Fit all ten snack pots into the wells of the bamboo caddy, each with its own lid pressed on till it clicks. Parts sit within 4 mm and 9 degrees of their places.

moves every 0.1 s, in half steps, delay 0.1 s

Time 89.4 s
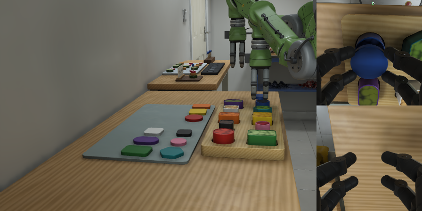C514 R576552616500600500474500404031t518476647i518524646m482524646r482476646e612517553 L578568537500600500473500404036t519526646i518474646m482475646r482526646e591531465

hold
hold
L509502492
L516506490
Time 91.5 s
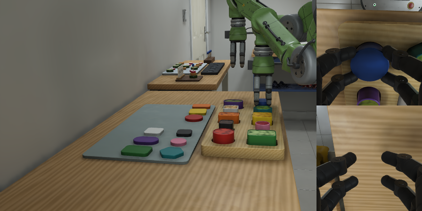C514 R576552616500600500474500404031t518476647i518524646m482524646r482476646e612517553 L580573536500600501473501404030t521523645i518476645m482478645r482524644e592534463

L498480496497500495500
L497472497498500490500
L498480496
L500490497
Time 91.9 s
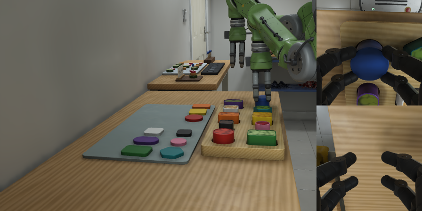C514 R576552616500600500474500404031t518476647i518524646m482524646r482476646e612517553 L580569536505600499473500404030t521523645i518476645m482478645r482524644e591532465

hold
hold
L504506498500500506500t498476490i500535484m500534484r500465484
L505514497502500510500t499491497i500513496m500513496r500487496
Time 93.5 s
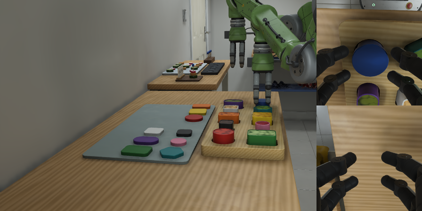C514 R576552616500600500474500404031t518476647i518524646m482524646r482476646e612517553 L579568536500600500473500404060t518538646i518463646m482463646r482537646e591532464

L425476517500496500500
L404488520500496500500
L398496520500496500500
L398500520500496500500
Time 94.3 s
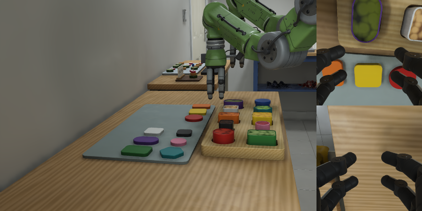C514 R576552616500600500474500404031t518476647i518524646m482524646r482476646e612517553 L538568545501600499480500402063t518540646i518461646m482461646r482539646e573525480

L430542514
L458540509503498503500
L485532503
L500518497
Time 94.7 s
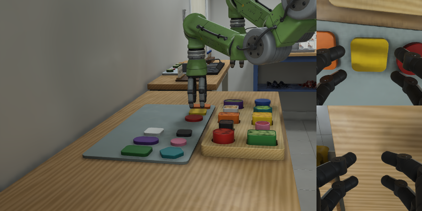C514 R576552616500600500474500404031t518476647i518524646m482524646r482476646e612517553 L527576548501600500481500402063t518540646i518461646m482461646r482539646e568523483

Le500482500
Le502480501
Le499480502
hold
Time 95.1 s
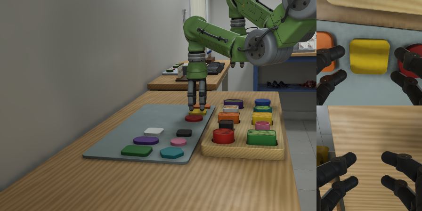C514 R576552616500600500474500404031t518476647i518524646m482524646r482476646e612517553 L527577547500600500481500402063t518540646i518461646m482461646r482539646e569524482

hold
L500512500
L498524499
L500524497500500500500
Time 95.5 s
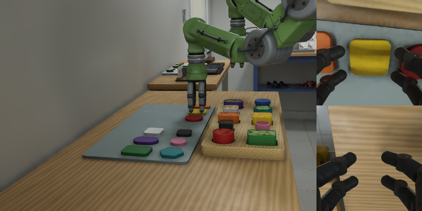C514 R576552616500600500474500404031t518476647i518524646m482524646r482476646e612517553 L527580548500600500481500402063t518540646i518461646m482461646r482539646e568524483

L501518498
L501510498
hold
Li500498501r500500501
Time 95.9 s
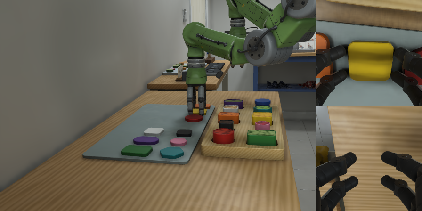C514 R576552616500600500474500404031t518476647i518524646m482524646r482476646e612517553 L527581548500600501481500402062t518540646i518461646m482461646r482539646e568524483

Lr500501501
Lt500498501i500502501m500502501r500498501
Lt500492500i500508500m500508500r500492500
L502508494t500491500i500507500m500508500
L502506494t500496499i500507499m500506499
L502502494t500497499i500508499m500506499r500493499
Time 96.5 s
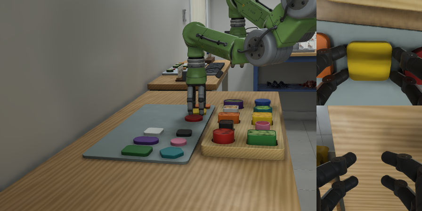C514 R576552616500600500474500404031t518476647i518524646m482524646r482476646e612517553 L527581548500600501481501402057t518535647i518463647m482464647r482537646e568524483

L504486493
L509466487
L523448470
L542442449500502500500
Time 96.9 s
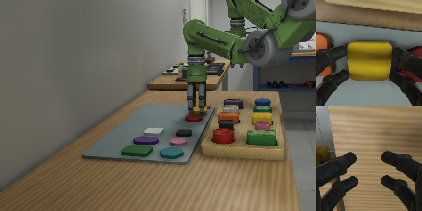C514 R576552616500600500474500404031t518476647i518524646m482524646r482476646e612517553 L528577546500600500481500402056t518536646i518464646m482464646r482536646e570525480

L554452431498504499500
L560468425498504499500
L562482422498504499500
L562490419498504499500
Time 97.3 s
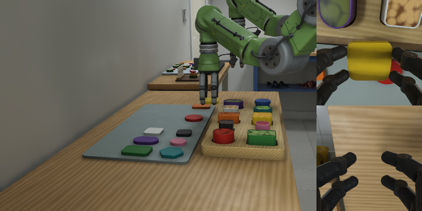C514 R576552616500600500474500404031t518476647i518524646m482524646r482476646e612517553 L541567530500600501478501402056t518536646i518464646m482464646r482536646e579530467

L562496419497504500500
L562500419497504500500
L563502417498504499500
L563502417498504499500
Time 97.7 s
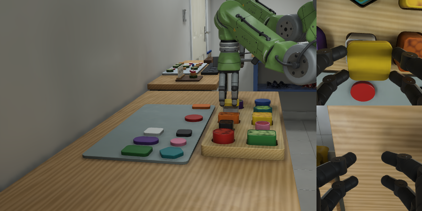C514 R576552616500600500474500404031t518476647i518524646m482524646r482476646e612517553 L552567515499600501476500403056t518536646i518464646m482464646r482536646e590533450

L560502425
L554502431498502499500
L540502447
L524502466
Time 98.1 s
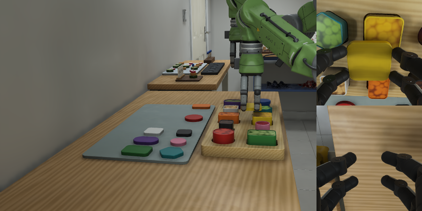C514 R576552616500600500474500404031t518476647i518524646m482524646r482476646e612517553 L565567499499600501474501404056t518536646i518464646m482464646r482536646e598533435

L513502482
hold
Le505458491
hold
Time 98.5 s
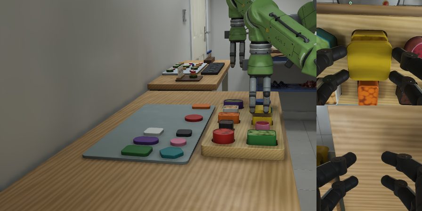C514 R576552616500600500474500404031t518476647i518524646m482524646r482476646e612517553 L567567496500600500474500404056t518536646i518464646m482464646r482536646e599533432

hold
L507502498500502500500
L514506496500504500500
L511512496500504500500e503502490
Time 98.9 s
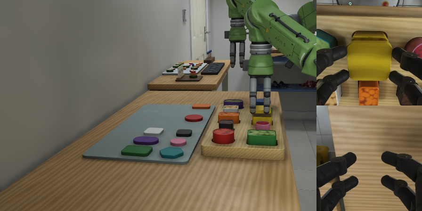C514 R576552616500600500474500404031t518476647i518524646m482524646r482476646e612517553 L568568496500600500472500404056t518536646i518464646m482464646r482536646e599533432

L504518498e504502493
L501522498e502504494
L501520498e502504494
L501512498
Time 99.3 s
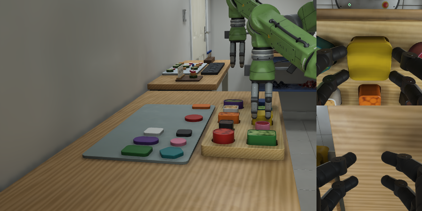C514 R576552616500600500474500404031t518476647i518524646m482524646r482476646e612517553 L568572496500600500471500404056t518536646i518464646m482465646r482536646e600533430

hold
hold
hold
L503508497t500487498i500519497m500517497r500481497
L503514497t500475493i500536488m500534489r500464489
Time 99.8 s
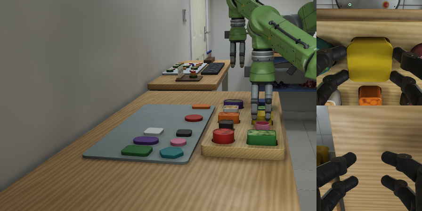C514 R576552616500600500474500404031t518476647i518524646m482524646r482476646e612517553 L569572496500600500471500404055t518536646i518465646m482465646r482536646e600534430

L501518496t500464487i500550477m500549478r500450478
L501524496t500464486r500450477
L501526496m500548478
L501524496
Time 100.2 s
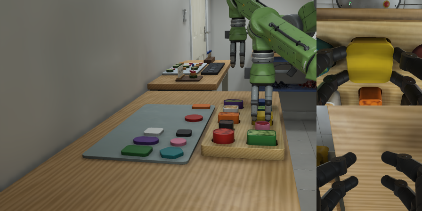C514 R576552616499600500474500404031t518476647i518524646m482524646r482476646e612517553 L568573497499600501472501404052t518534645i518466645m482467645r482535645e600534430

L501520496t500465487r500451479
L501506496
L501492496
L498482496498500493500
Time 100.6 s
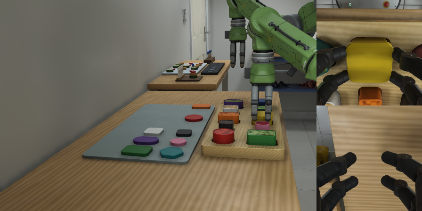C514 R576552616500600500474500404031t518476647i518524646m482524646r482476646e612517553 L569573496500600500472500404053t518534645i518466645m482467645r482535645e600534430

L496474499496500489500
L497480500e497474513
hold
hold
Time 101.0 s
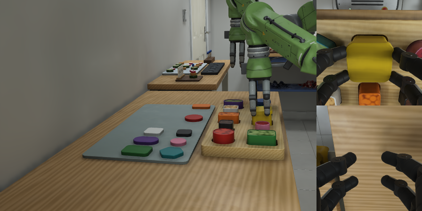C514 R576552616500600500474500404031t518476647i518524646m482524646r482476646e612516553 L568569496505600498472500404053t518534645i518466645m482467645r482535645e599530433

L501498498
hold
L501500498t500473492i500539486m500538486r500461486
L504506495502500504500t500491499i500514498m500514498r500486498
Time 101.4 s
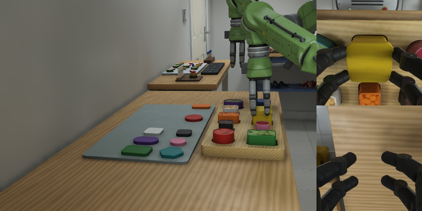C514 R576552616500600500474500404031t518476647i518524646m482524646r482476646e612516553 L568569497505600498472500404053t518534645i518466646m482467645r482535645e599530433

L507510495503500508500t500501500i500500501m500500501r500500501
L505514497503500508500t500501500i500499500m500499500r500501500
L503512497t500501499i500499499m500499499r500501499
L501508498t500502499i500499499m500499499r500501499
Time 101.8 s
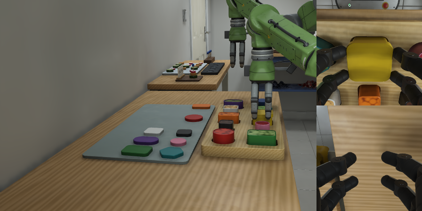C514 R576552616500600500474500404031t518476647i518524646m482524646r482476646e612516553 L569572496500600500472500404058t518537645i518463646m482464646r482537646e600532430

L501504498t500504500i500496500m500495500r500504500
L501502498t500505501i500495501m500494501r500505501
Lt500503501i500496501m500495501
Lr500502501
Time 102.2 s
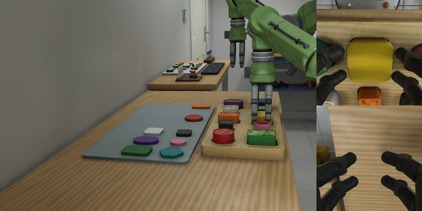C514 R576552616500600500474500404031t518476647i518524646m482524646r482476646e612516553 L569573496500600500472500404067t518542646i518459647m482458647r482542646e600533430

hold
L500496497
L497478497r500499500
L489460498500502500500
L454462495500514500500
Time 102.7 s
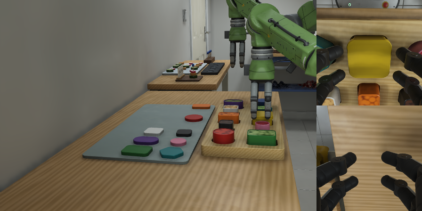C514 R576552616500600500474500404031t518476647i518524646m482524646r482476646e612516553 L566567496500600500470500405067t518542646i518458647m482458647r482542647e600531431

L421476493500528500500
L420490492500530500500
L434496494500524500500
L444498494500522503500
